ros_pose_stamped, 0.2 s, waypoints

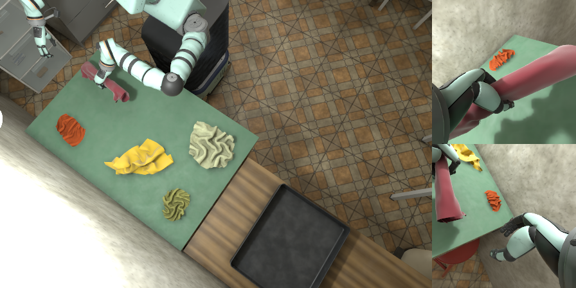R 597 -238 163, 0 0 -100, 91 42 0, 40, tips 13 13 104, 18 66 105, 4 66 105. L 576 0 78, 0 -11 -99, -100 0 0, 2, tips 11 -25 104, 15 -41 105, 3 -38 103. Base. Camera 756 750 1245, -20 -15 -97, -57 82 -1
right_pose: {position: {x: 0.5972, y: -0.2384, z: 0.1633}, orientation: {x: 0.539, y: 0.843, z: 0.000, w: 0.000}}
right_gripper: {position: 0.0403}
right_thumb: {thumb_x: 0.0125, thumb_y: 0.0130, thumb_z: 0.1042}
right_index: {index_x: 0.0178, index_y: 0.0658, index_z: 0.1053}
right_middle: {middle_x: 0.0038, middle_y: 0.0659, middle_z: 0.1052}
left_pose: {position: {x: 0.5760, y: -0.0003, z: 0.0785}, orientation: {x: 0.707, y: -0.705, z: 0.040, w: 0.040}}
left_gripper: {position: 0.0021}
left_thumb: {thumb_x: 0.0105, thumb_y: -0.0247, thumb_z: 0.1045}
left_index: {index_x: 0.0146, index_y: -0.0411, index_z: 0.1049}
left_middle: {middle_x: 0.0033, middle_y: -0.0378, middle_z: 0.1035}
base: {forward: 0.0000, left: 0.0000, turn_left: 0.000}

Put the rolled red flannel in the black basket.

right_pose: {position: {x: 0.5970, y: -0.2383, z: 0.1634}, orientation: {x: 0.539, y: 0.842, z: 0.000, w: 0.000}}
right_gripper: {position: 0.0404}
right_thumb: {thumb_x: 0.0126, thumb_y: 0.0129, thumb_z: 0.1042}
right_index: {index_x: 0.0178, index_y: 0.0661, index_z: 0.1052}
left_pose: {position: {x: 0.5850, y: 0.0102, z: 0.1009}, orientation: {x: 0.706, y: -0.705, z: 0.047, w: 0.046}}
left_gripper: {position: 0.0000}
left_thumb: {thumb_x: 0.0139, thumb_y: -0.0399, thumb_z: 0.1002}
left_index: {index_x: 0.0165, index_y: -0.0295, index_z: 0.1001}
left_middle: {middle_x: 0.0033, middle_y: -0.0383, middle_z: 0.1034}
base: {forward: 0.0001, left: 0.0000, turn_left: 0.000}
